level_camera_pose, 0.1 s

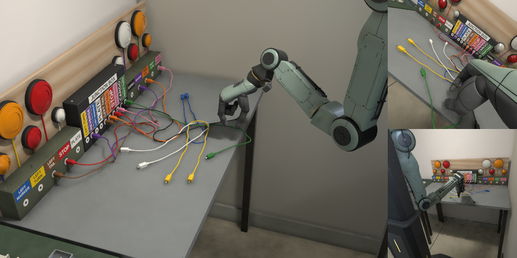R 122 802 1302, -1 100 -7, -98 0 21, 10, tips 19 35 148, 21 77 150, 8 53 90, -13 48 80. Base. Camera 880, -1 54 84, 100 1 0
R531701575499600493402500521010t500500500i500500500m500500500r500500500 B500500500

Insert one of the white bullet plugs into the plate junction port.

R526700573500600498400500508011i500501500
